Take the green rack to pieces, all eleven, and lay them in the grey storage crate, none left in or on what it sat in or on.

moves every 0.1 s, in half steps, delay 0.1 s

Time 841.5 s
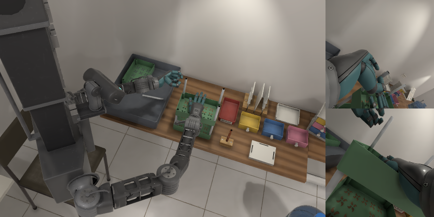C552 R566848516516586548527449582031t555604575i527645594m505655600r482647594e521802391 L543808536595505470470500405013t517473606i517433607m506457575r490460566e410850536

Ri499494506m499495505r499493508
Ri499495507m499495506r499493508
Rm499495506r499492508
Ri499494507m499496505r499492509
Ri499494507r499492508 L503500497
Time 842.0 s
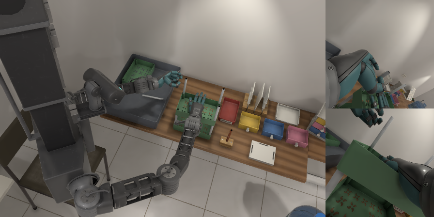C552 R566848516516586549527449582030t555604575i527644595m504654601r483646596e521802391 L542808536595505470470500405013t517473606i517433607m506457575r490460566e410850536

Ri499494508 L510500493
Ri500494508 L518500490
Ri499491510m500496505r499492508 L521498490
Ri500493509r499493507 L518498490
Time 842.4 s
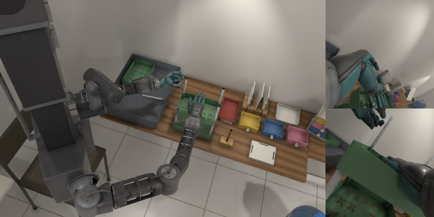C552 R566848516516585549526448581030t555604575i527645595m504653602r482644598e521802391 L545808535595505470470500405013t517473606i517433607m506457575r490460566e413850535

Ri500492509r499494507 L510500493
Rm500496504 L501502496
Ri500493508m500497504
Ri500492509m500497504 L497502497t500499500i500501500
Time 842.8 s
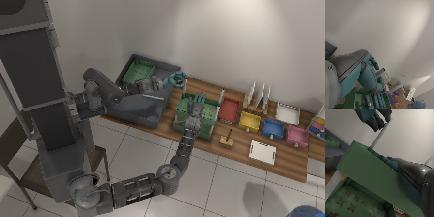C552 R566848517516585550526447581030t555604575i527645595m504653602r482644598e521802391 L548807534595505470470500405013t517473606i517433607m506457575r490460566e416850534

Lt501496500i501505500
Rm500495505
Ri499491510m500495506r500494506 Lt500496500i500505500
Li500505500
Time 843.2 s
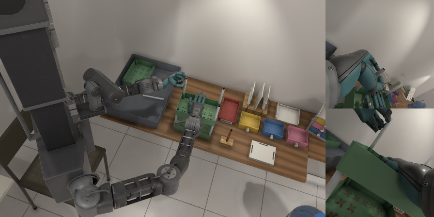C552 R566847517516585550526447581031t555604575i527645596m504655601r482644598e521802391 L548807534595505470470500405008t518470606i518437607m506457575r490460566e416850534

Rm500494506 Lt500498500i500499500
Rm500495505 Lt500503500i500501500
Rm500495505r500496504 Lt500501499i500502498m500500499r500500499
Ri500491509m500495504 Lt500497498i501507497m500500497r500500497
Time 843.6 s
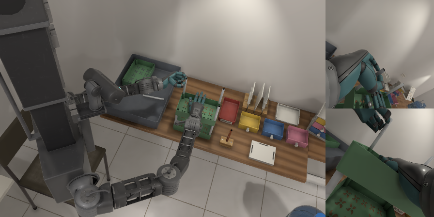C552 R566847517516585551526447580031t555604575i527644596m504655601r482643599e521802391 L548807534595505470470500405005t518468606i518438608m506457574r490460566e416850534

Rm500494506 Lt501493498i502508497
Ri500491508m500495504 Lm500500497r500500497
Ri499492507m500494505 Lt501496499i501506498m500500497r500500497
Rm500496502r499497503 Lt500496498m500500497
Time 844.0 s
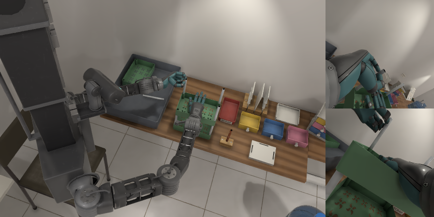C552 R566847517516584551526446580030t555604575i527643598m505655601r483643599e521802391 L548807534595505470470500405001t518465605i519442607m506457571r490460563e416850534

Ri499492507m499496503 Lt500496498i500507497m500500497r500500497
Ri499491508m499498500r499497503 Li501507497m500500497r500500497
Ri499492508m499499499 Lt500495499m500500497
Ri499492509m500500498r499496505 Lt501495498m500500497r500499497
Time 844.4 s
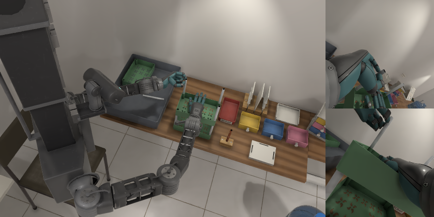C552 R566848516516585549527448581029t555604575i527643596m504652602r483645597e521802391 L548807534595505470470500405000t518465605i518442608m506457567r490460559e416850534

Rm500501500 Li501507496m500500497
Ri499490511 Lt501491496i502511494m500499498
Ri499491510 L497504497499502501500t502489494i503513492r499499499
Rm500502499r499494507 L497502497t502487494i503515492m500499499
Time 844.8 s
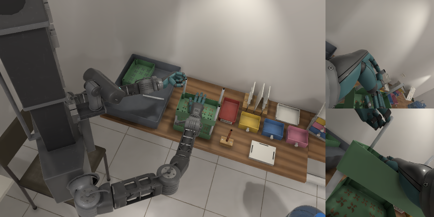C552 R566848516516586549527448581030t555604575i527644595m504653601r482646596e521802391 L548807534595505470470500405000t518464605i519442608m506456564r490459557e416850534

Rm501501500 L497500497i503515491r500499499
Ri499491510m501499502 L496498496
Ri499491511 L496496496
Ri499490511m500498502 L497492497e503494506
